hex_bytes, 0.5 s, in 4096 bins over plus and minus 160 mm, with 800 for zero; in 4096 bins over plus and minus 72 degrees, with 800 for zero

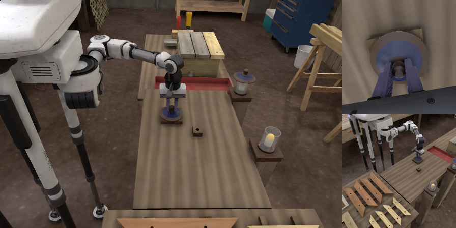R 35 666 865, 1 100 0, -100 1 -5, 21. Base. Camera 720, 3 63 78, 100 -5 0

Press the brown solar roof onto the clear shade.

842795643800800800FFF800800800
